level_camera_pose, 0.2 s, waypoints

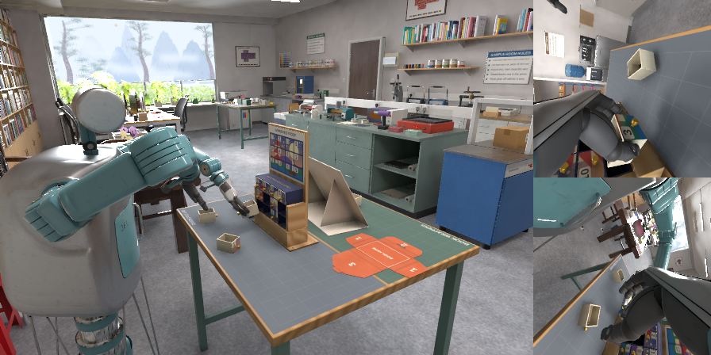R -227 399 1007, 37 91 20, -48 0 88, 68, tips 15 5 125, 21 88 125, 4 88 126. L -112 535 1255, 55 81 19, -33 0 94, 48, tips 15 -15 124, 21 -77 125, 4 -78 125. Base. Camera 628, -1 30 95, 100 3 0
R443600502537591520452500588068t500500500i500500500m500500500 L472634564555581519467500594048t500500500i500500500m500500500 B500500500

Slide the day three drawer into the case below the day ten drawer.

L473634564556581519467501594034t501481497i501512498m500508498
